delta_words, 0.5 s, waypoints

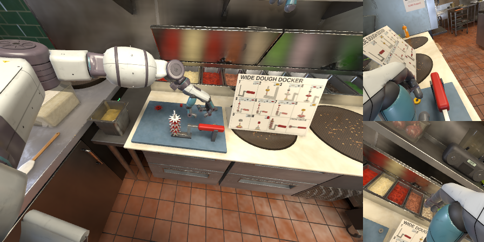R 272 40 473, 0 100 0, 25 0 97, 119, tips 21 -14 152, 30 130 154, 6 130 155. L 93 471 455, 6 95 -29, -100 5 -5, 17, tips 25 -32 134, 25 -84 136, 9 -54 93. Base. Head 14 48. Camera 1500, 0 74 67, 100 0 0

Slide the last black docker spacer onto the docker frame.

R right 0 tipaway 0 L right 17 down 98 away 9 tipaway 1 cw 19 open 1t500500500i500500500m500500500 B500500500 E500499
